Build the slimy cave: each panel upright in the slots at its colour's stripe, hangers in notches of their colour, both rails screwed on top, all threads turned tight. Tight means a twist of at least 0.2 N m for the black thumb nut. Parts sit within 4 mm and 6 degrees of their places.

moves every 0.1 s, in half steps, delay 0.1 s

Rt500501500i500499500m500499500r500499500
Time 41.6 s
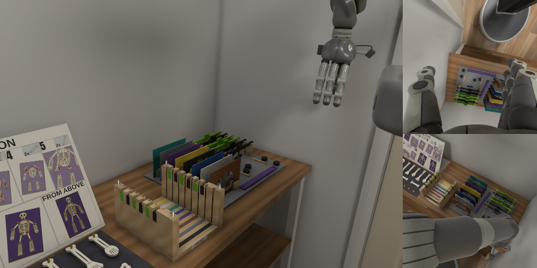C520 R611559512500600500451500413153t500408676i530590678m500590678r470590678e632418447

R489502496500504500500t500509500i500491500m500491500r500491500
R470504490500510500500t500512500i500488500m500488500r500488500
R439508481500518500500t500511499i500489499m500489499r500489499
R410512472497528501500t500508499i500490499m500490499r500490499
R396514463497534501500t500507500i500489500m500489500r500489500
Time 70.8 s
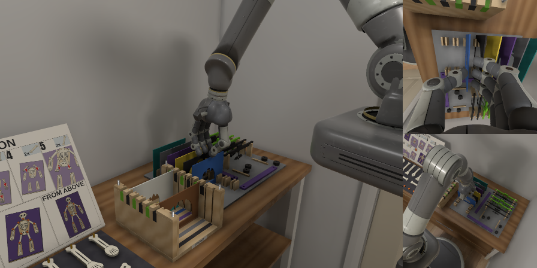C520 R511604492490599507424488564008t500483676i530515678m500515678r470515678e565452463

hold
hold
R502508501503502499500
R502518501
R501524498
R502526501
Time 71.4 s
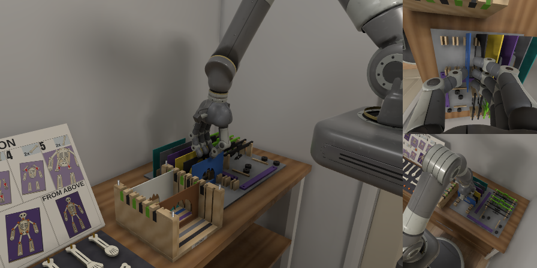C520 R511607492491599508424488564008t500483676i530515678m500515678r470515678e562453463

R502524501
R500520500
hold
R500502500
hold
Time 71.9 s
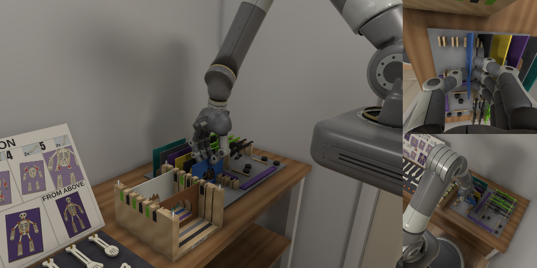C520 R511611492491599508424488564008t500483676i530515678m500515678r470515678e559456464

hold
Rt500503500i500496500m500496500r500496500
Rt500504500i500495500m500495500
R500500500t500504500i500495500r500495500
R500502500t500504500i500495500m500495500r500495500
Rt500499500i500499500m500499500r500498500
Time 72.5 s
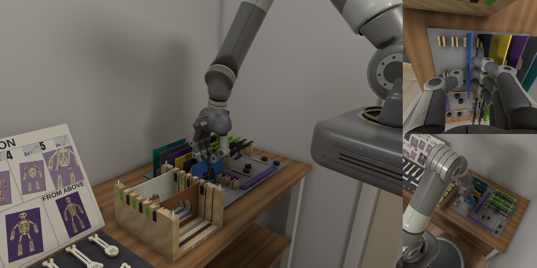C520 R511611492491599509424488564001t500486676i530511678m500511678r470511678e559456464

Rt500504498i500497499m500498499r500498499
Rt500510496i500495498m500496498r500496498
Rt500514494i500493497m500494497r500494497
hold
R500496500t500513494i500493497m500493497r500493497
R500474500
R500448500
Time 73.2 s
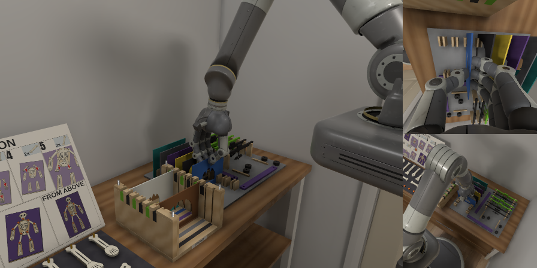C520 R511610492491599509424488564000t500488675i530509678m500509678r470509678e561455463

R501420498
R501400498
R500392500e567450465
R498394499
R493410489
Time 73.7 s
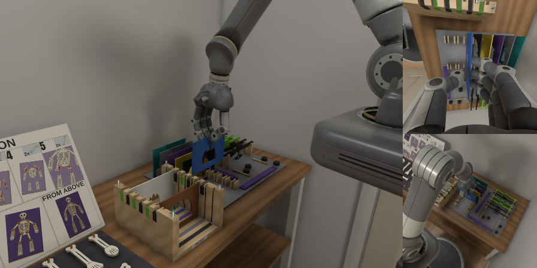C520 R511584492491599509424487564000t500488675i530509678m500509678r470509678e576442454

R480430472
R461460447
R445486425
R439498412498502499500
R436500409498502499500
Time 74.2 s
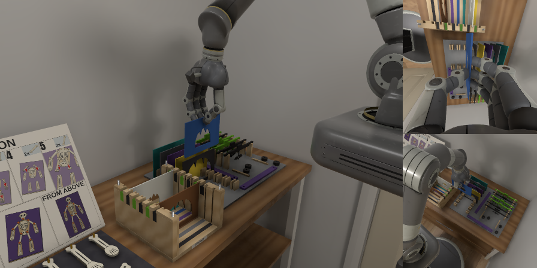C520 R502574478491599509424488564000t500488675i530509678m500509678r470509678e575438445

R438500407
R440502410
R438500409
R441502412498502499500
R452510429
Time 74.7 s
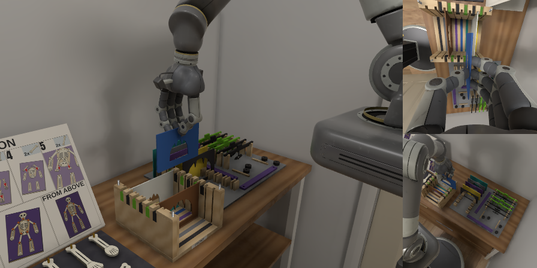C520 R485574453492599508425488565000t500488675i530509678m500509678r470509678e563440438

R467522453
R484530478
R496532492
R502520501
hold
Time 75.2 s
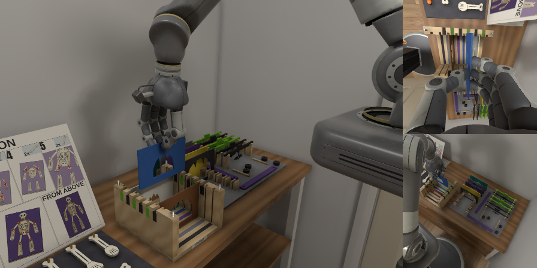C520 R479581444492599508425489566000t500488675i530509678m500509678r470509678e556444437

hold
hold
hold
hold
hold
R506502496502500501500
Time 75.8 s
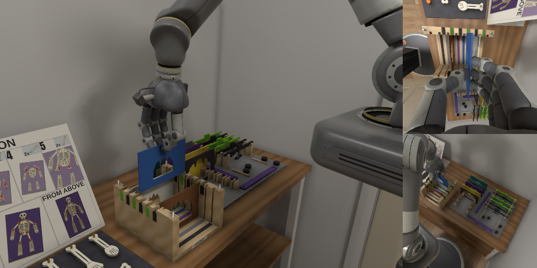C520 R479581444492599508425489566000t500488675i530509678m500509678r470509678e556444438

R511506491
R511510493
R505514497501500503500
R500514500
R500512500
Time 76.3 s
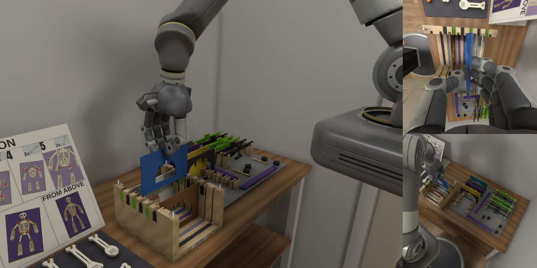C520 R481584443491599509426487566000t500488675i530509678m500509678r470509678e556444436

hold
hold
R500500500
hold
R500504500i500492496
R500520500
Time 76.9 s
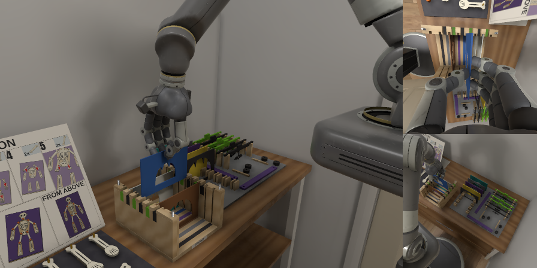C520 R481585443491599509426487566000t500488675i530509678m500509678r470509678e555444436

R500540500
R500564500e461532514
R500580500
R500582500
R500570500
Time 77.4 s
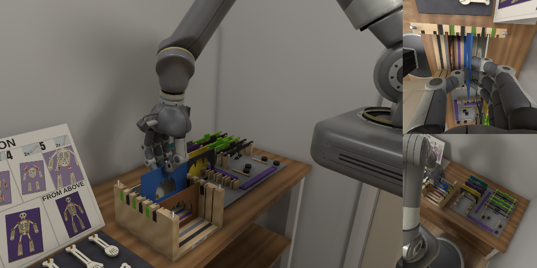C520 R481600443491599509426488566000t500488675i530509678m500509678r470509678e544453439

R502548501
R502530501500500500500
R500514500
hold
hold
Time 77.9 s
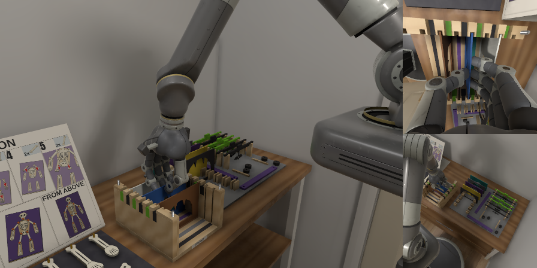C520 R481611443491599509425488566000t500488675i530509678m500509678r470509678e539458439

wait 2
Rt500509496i500494498m500495498r500495498
Rt500503498i500498499m500498499r500498499
Rt500499500i500501500m500501500r500501500
Rt500498500i500502500m500502500r500502500
Rt500497500i500503500m500503500r500503500
hold
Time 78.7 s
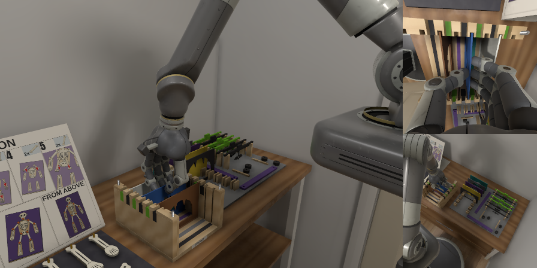C520 R481610443491599509425488566003t500486675i530511678m500511678r470511678e539458439

Rm500502500r500502500
Ri500502500m500502500r500502500
Ri500502500m500502500r500502500
Rt500499500i500502500
hold
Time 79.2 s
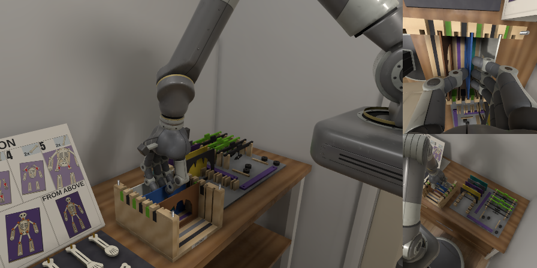C520 R481610443491599509425488566007t500484675i530514678m500514678r470514678e539458439

R500498500i500501500
hold
hold
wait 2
R502478501
R501456503
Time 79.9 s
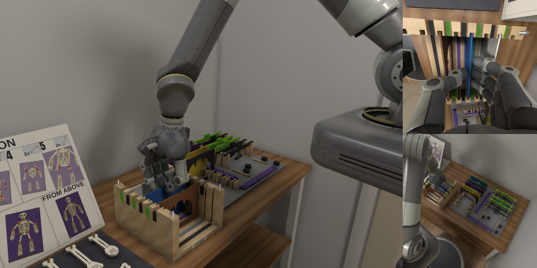C520 R481610443491599509425488566008t500483675i530515678m500514678r470515678e541456439

R508446515
R516448533
R528466562
R538486587500498500500
R544500601
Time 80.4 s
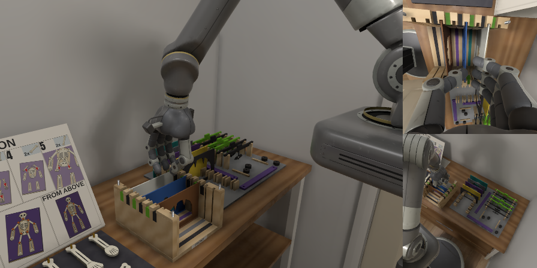C520 R485598453491599509425487565008t500483675i530515678m500514678r470515678e552450445

R544500601
R545500599
R544500601500498500500
R544500601e543510559
R543502599
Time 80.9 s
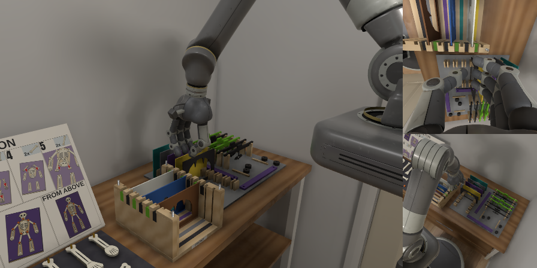C520 R497598481491599508424487564008t500483675i530515678m500514678r470515678e563451460

R536510582
R526518560
R514526532
R506528513
R502518501
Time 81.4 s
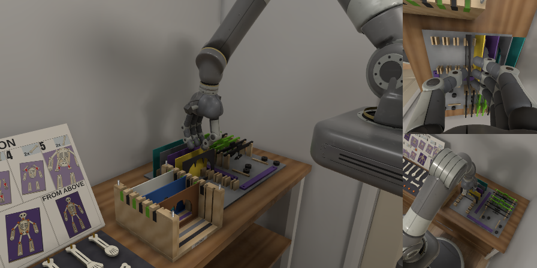C520 R505602497491599508424488564008t500483675i530515678m500514678r470515678e566455468

R498506499
R500500500500500500500
hold
hold
hold
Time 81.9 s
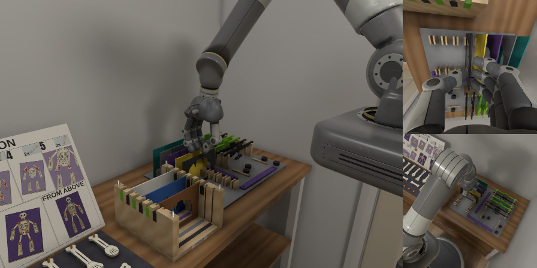C520 R505604498491599508424488564008t500483675i530515678m500514678r470515678e565456469

R496508501
R493516502
R495524503
R497526501
R500524500
